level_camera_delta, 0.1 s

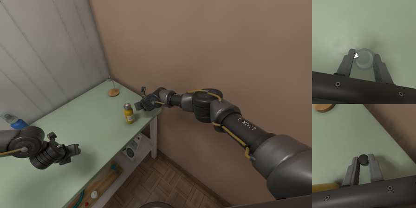R -103 644 596, -33 73 60, 87 -1 49, 19. L -415 649 271, -15 90 41, 93 -1 36, 38. Base. Camera 700, 0 73 68, 100 0 0

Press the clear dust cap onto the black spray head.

R499452490499495500481 L533479534499509500463 B500500500
